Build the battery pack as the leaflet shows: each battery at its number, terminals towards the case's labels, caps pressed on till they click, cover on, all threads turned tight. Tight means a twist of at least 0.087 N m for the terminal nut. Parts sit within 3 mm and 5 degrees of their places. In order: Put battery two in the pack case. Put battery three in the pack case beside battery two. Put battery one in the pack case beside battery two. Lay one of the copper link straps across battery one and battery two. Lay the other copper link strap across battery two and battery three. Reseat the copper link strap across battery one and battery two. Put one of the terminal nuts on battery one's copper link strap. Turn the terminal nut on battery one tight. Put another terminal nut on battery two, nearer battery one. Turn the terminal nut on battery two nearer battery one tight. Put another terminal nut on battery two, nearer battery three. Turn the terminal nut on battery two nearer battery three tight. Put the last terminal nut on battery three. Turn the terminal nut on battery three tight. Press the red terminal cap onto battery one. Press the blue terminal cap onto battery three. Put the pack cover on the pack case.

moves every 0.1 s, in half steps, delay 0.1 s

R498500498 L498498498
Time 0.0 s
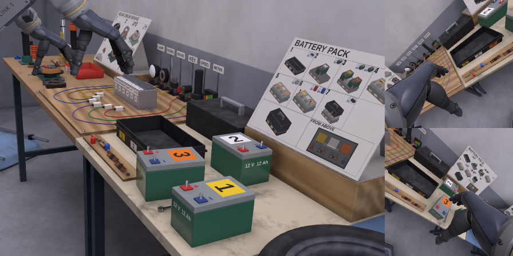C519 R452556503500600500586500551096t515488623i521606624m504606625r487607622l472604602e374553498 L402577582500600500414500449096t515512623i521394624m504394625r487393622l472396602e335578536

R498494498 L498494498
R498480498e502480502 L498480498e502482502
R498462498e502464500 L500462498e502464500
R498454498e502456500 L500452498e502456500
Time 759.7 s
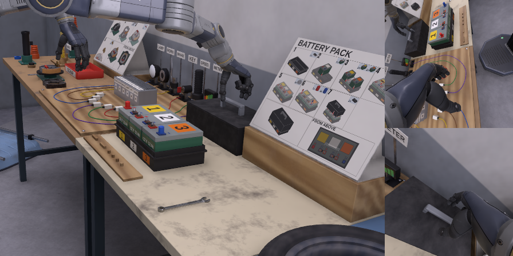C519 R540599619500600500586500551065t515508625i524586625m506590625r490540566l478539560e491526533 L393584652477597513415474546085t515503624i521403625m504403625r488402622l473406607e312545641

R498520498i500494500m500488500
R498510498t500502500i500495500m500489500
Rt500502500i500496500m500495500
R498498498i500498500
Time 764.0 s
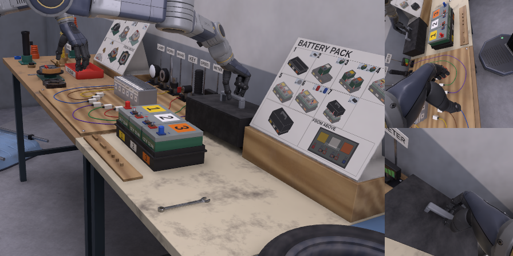C519 R540597620499600500586501551012t515532624i523559626m506560625r490543556l478541551e491525533 L393584652477597513415474546085t515503624i521403625m504403625r488402622l473406607e312545641

R496450497502500498500
R496440497
R496432499502500500500e503468494
R494428497502500500500e503464494 Le504498503
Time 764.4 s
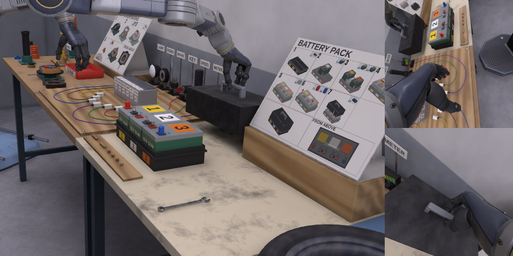C519 R540587620500600501586499551012t515532624i523559626m506560625r490543556l478541551e493520531 L393584652477597513415474546085t515503624i521403625m504403625r488402622l473406607e312545641

R492428497502500500500e501462492
R481434491502500500500
R468442483502500500500
R456460472
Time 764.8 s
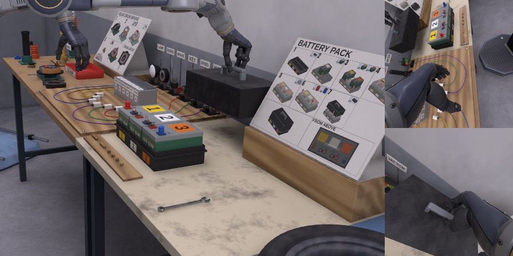C519 R537571619500600503586499551012t515533624i523559626m506560625r490543556l478541551e494510526 L393584652477597512415474546085t515503624i521403625m504403625r488402622l473406607e312545641

R445478465
R439490462e504478462
R439494464e502478464
R439496464e501482470
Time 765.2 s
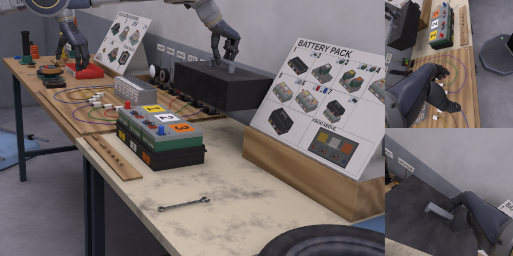C519 R527567613500600503586498551012t515533624i523559626m506560625r490543556l478541551e495506518 L393584652477597513415474546085t515503624i521403625m504403625r488402622l473406607e312545641

R439496464e501486472
R441496464e500488476
R441496462e498488473
R442496460e498490475
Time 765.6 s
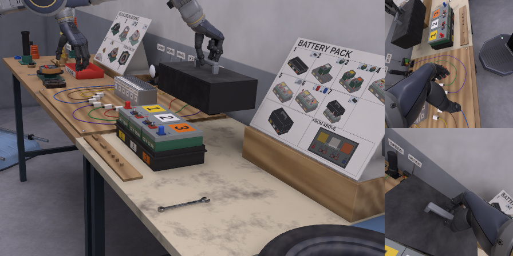C519 R514567605500600503586498551012t515533624i523559626m506560625r490543556l478541551e495502511 L393584652477597513415474546085t515503624i521403625m504403625r488402622l473406607e312544641

R442496458500502502500e498490477
R442496458e498494477
R442498458500502500500e502520474
R444498456500504500500e502520478
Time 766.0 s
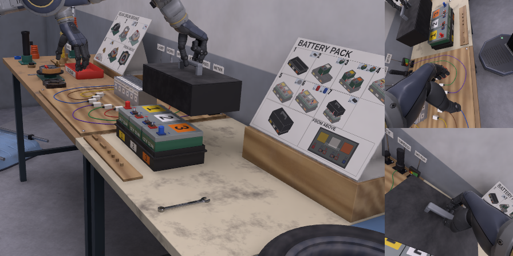C519 R501567596500600503586498550012t515533624i523559626m506560625r490543556l478541551e495500504 L393584652477597513415474546085t515503624i521403625m504403625r488402622l473406607e312545641

R446500457e499506480
R448498459498502500500t505527489e498496488
R450498461e497494491
R457498469500502502500e497494495
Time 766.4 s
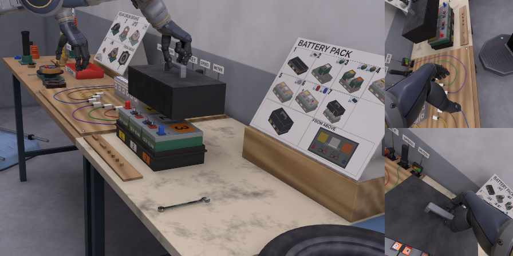C519 R490567587501600503588498548012t515533624i523559626m506560625r490543556l478541551e495502499 L393584652477597513415474546085t515503624i521403625m504403625r488402622l473406607e312545641

R466498474e496496497
R475496480
R484496485500502500500
R491498492
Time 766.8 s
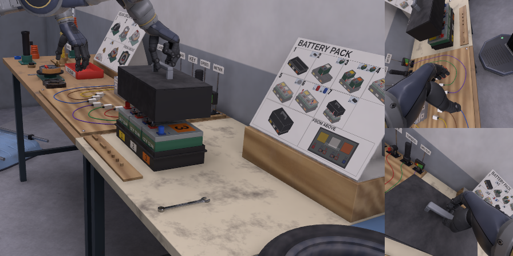C519 R482567581500600503588498547012t516532624i523559626m506560625r490543556l478541551e494501498 L393584652477597513415474546085t515503624i521403625m504403625r488402622l473406607e312545641

hold
hold
R498496498
R498498498500498500500
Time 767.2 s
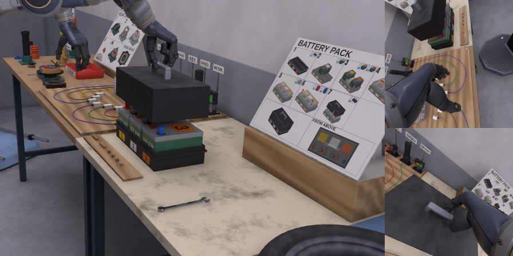C519 R481568580500600503589498547012t516532624i523559626m506560625r490543556l478541551e494501498 L393584652477597513415474546085t515503624i521403625m504403625r488402622l473406607e312545641

R498506498500496500500
R498518500500496500500
R498528500500496500500
R498534500e505518505
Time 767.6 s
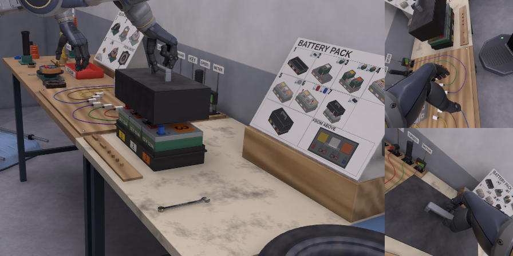C519 R481570580500600503587499548012t516532624i523559626m506560625r490543556l478541551e495503498 L393584652477597513415474546085t515503624i521403625m504403625r488402622l473406607e312545641

R498536498t502527488i498484493e502518511
R498538498e502522511
R498534498e503524507
R498528498e503518505
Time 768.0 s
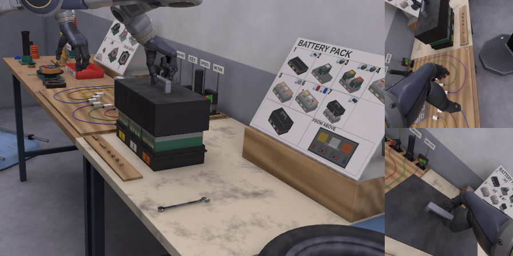C519 R481579581500600503587499549012t515532624i524559626m506560625r490543556l478541551e496508499 L393584652477597512415474546085t515503624i521403625m504403625r488402622l473406607e312545641

R498522498
R498518498
R498514498
R498510500
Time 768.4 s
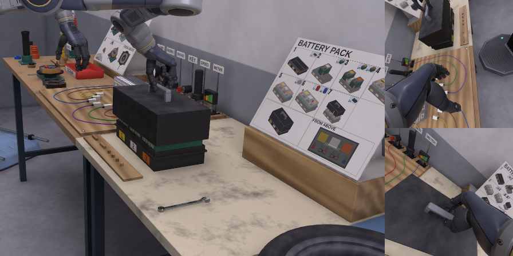C519 R481585581500600503587499549012t515532624i524559626m506560625r490543556l478541551e496512500 L393584652477597513415474546085t515503624i521403625m504403625r488402622l473406607e312544641

R498504498
hold
R498496498
Rt504528489i497485494
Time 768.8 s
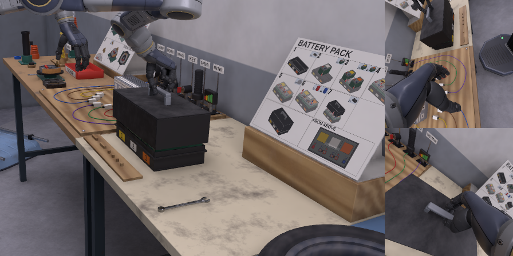C519 R481587581500600503587499549012t515532624i524559626m506560625r490543556l478541551e496513500 L393584652477597513415474546085t515503624i521403625m504403625r488402622l473406607e312544641

hold
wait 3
R498498498
R501500496500502500500
R501500496500504500500
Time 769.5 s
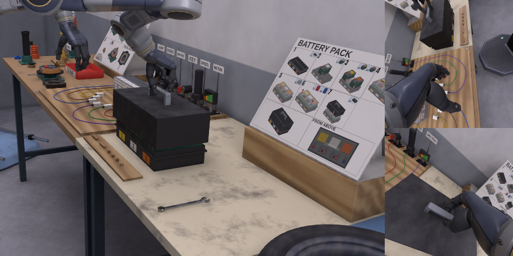C519 R481587581500600503587499549012t515532624i524559626m506560625r490543556l478541551e496513500 L393584652477597513415474546085t515503624i521403625m504403625r488402622l473406607e312544641

R501498496500504500500
R501498496500504500500
R501500496500504500500
hold
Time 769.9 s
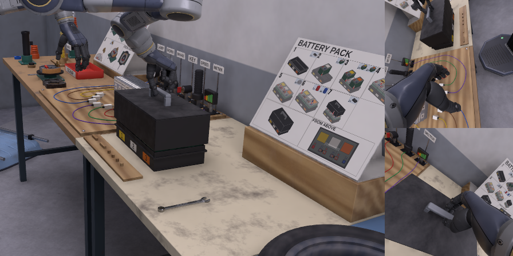C519 R481587580500600503588499547012t515532624i524559626m506560625r490543556l478541551e496514501 L393584652477597513415474546085t515503624i521403625m504403625r488402622l473406607e312544641

hold
hold
R500498498
R500502498500502500500
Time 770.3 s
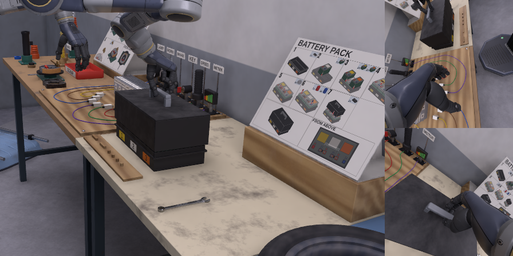C519 R482588580500600503589499546012t515532624i524559626m506560625r490543556l478541551e496514501 L393584652477597513415474546085t515503624i521403625m504403625r488402622l473406607e312544641

R498504498
R498504500
R498504500
R498504498
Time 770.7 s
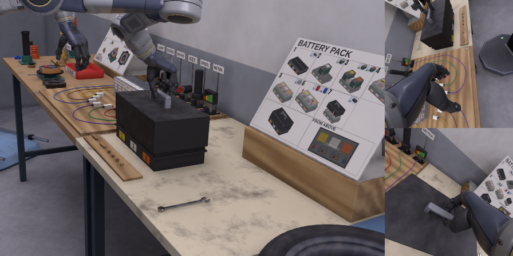C519 R482589580500600503589499545012t515532624i524559626m506560625r490543556l478541551e496516501 L393584652477597513415474546085t515503624i521403625m504403625r488402622l473406607e312544641

R498502498
hold
Rt505528489
hold
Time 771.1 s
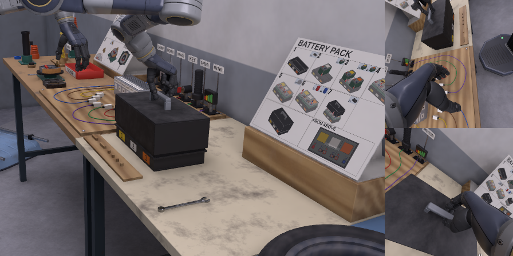C519 R482590580500600503589499545012t515532624i524559626m507560625r490543556l478541551e496516501 L393584652477597513415474546085t515503624i521403625m504403625r488402622l473406607e312544641

hold
R498502498
R498506498e502500502
R500508498e499500506
R500506500
hold
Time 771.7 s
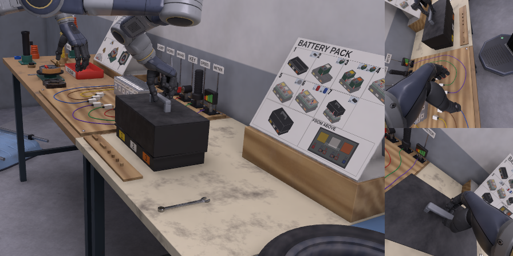C519 R482592580500600503589499545012t515532624i524559626m507560625r490543556l478541551e496516502 L393584652477597512415474546085t515503624i521403625m504403625r488402622l473406607e312545641

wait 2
R500502498t504522492i498489496m499490496
Rt501508498i499496499m500497499
Rt500499500i500501500m500501500
Rt500498500i500502500m500502500
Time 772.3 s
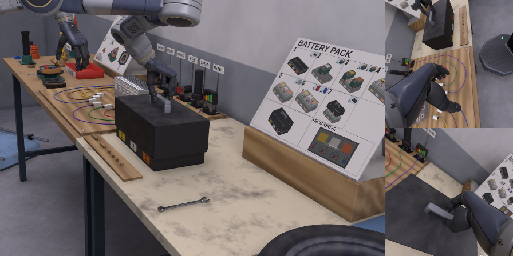C519 R482592580500600503589499545013t515531624i524559626m506560625r490543556l478541551e496517502 L393584652477597513415474546085t515503624i521403625m504403625r488402622l473406607e312544641

R500500498t500497500i500504500m500504500
Rt500497500i500505500m500505500
Rt500491500i500511500m500510500r500498504l500500503
Rr500499504l500499503
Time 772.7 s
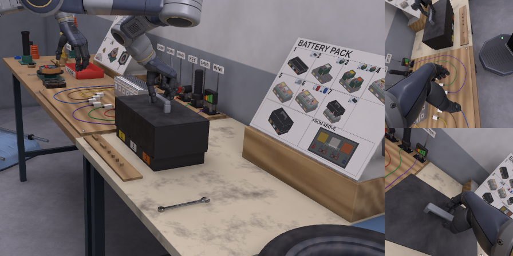C519 R482593580500600503589499545021t515528624i524563626m507563625r490543556l478541551e496517502 L393584652477597513415474546085t515503624i521403625m504403625r488402622l473406607e312544641

Rt500496500r500498507l501498506
hold
Ri499500500r500500504l500500503
Rr500500502l500500502
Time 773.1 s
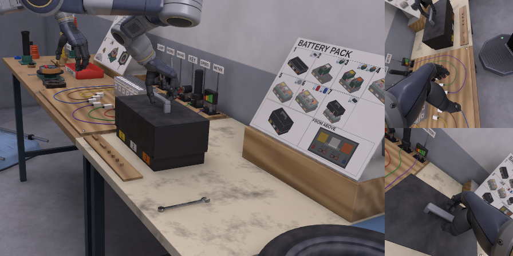C519 R482593580500600503589499545035t515521624i524572626m506571625r490541562l479539557e496517502 L393584652477597513415474546085t515503624i521403625m504403625r488402622l473406607e312544641

Rr500500502l500500502
hold
Rr500500502
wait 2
R498482500t500492500i500508500m500508500
R498464498t500484500i500517500m500516500
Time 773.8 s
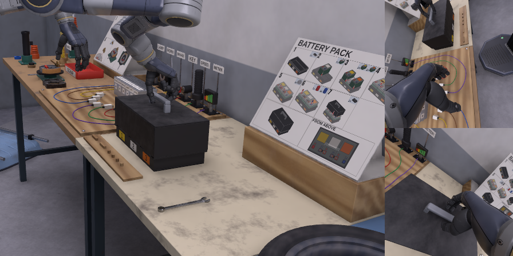C519 R482593580500600503589499545035t515522624i523571626m506572625r490541566l479539559e496517502 L393584652477597513415474546085t515503624i521403625m504403625r488402622l473406607e312544641

R499448494t500477500i500524500m500523500e497468491
R498438488t501476500i500523500m500526500e497458481
R502436464t500480498i500516499m500520500e489454456
R508440438i500510498e480452422
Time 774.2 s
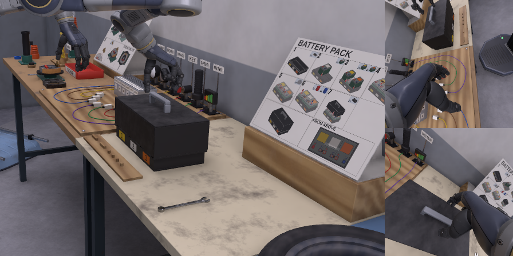C519 R482580578500600503589499545089t515496625i524599626m507599626r490541566l479540559e495508496 L393584652477597512415474546085t515503624i521403625m504403625r488402622l473406607e312545641

R511444421498500500500e470454402
R510448416e459474394
R509454422498500500500e454496397
R509460433e450496411
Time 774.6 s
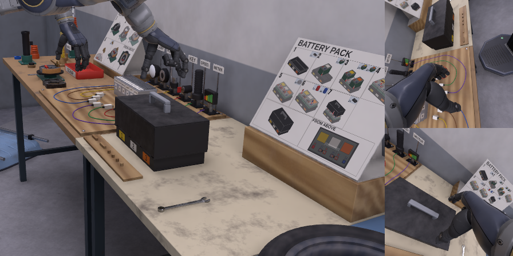C519 R484570564500600502589499545096t515488623i524605624m507606625r490541566l479540559e489501479 L393584652477597513415474546085t515503624i521403625m504403625r488402622l473406607e312545641

R506470450498500502500
R503480468
R501490484498500500500
hold
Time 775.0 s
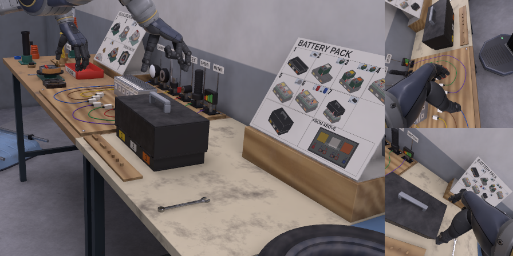C519 R486563552500600501589500545096t515488623i524606624m507606625r490541566l479540559e480500463 L393584652477597513415474546085t515503624i521403625m504403625r488402622l473406607e312545641

hold
hold
hold
hold
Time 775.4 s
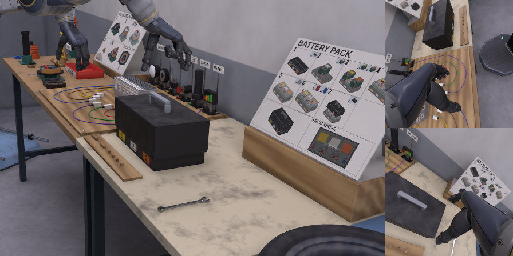C519 R486563552500600500589500545096t515488623i524606624m507606625r490541566l479540559e480500463 L393584652477597513415474546085t515503624i521403625m504403625r488402622l473406607e312545641

hold
hold
hold
hold
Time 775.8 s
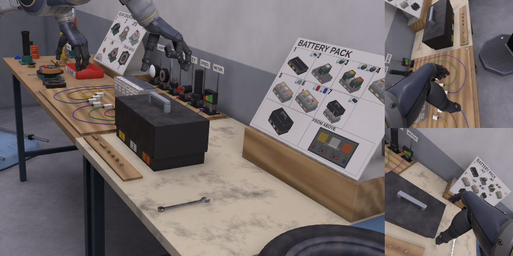C519 R486563552500600500589500545096t515488623i524606624m507606625r490541566l479540559e480500463 L393584652477597513415474546085t515503624i521403625m504403625r488402622l473406607e312545641

hold
hold
hold
hold
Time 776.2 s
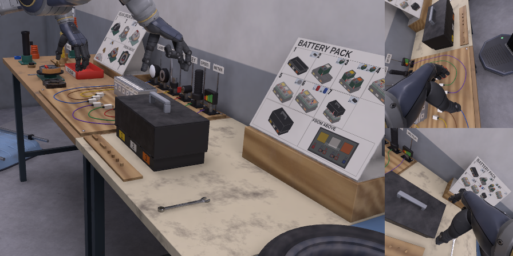C519 R486563552500600500589500545096t515488623i524606624m507606625r490541566l479540559e480500463 L393584652477597513415474546085t515503624i521403625m504403625r488402622l473406607e312545641

done
